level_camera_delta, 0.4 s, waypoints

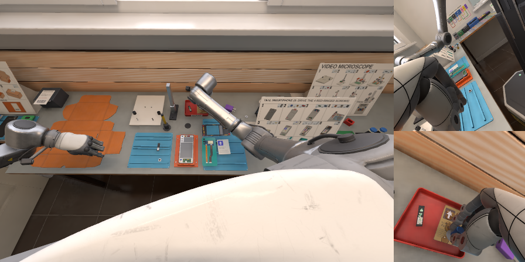R 33 683 572, -8 97 -22, 18 23 96, 3, tips 17 40 133, 27 58 135, 6 61 135, -10 36 72. L -406 582 217, 31 95 0, -95 31 0, 0, tips 23 -48 87, 19 -52 134, 6 -47 80, -11 -44 71. Base. Head -18 60. Camera 744, 0 87 50, 100 0 0

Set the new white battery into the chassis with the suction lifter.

R559472366513480500497t503515494i497490496m500494497r500500500 L500500500t500500500i499499500m500500500r500500500 B500500500 E501500
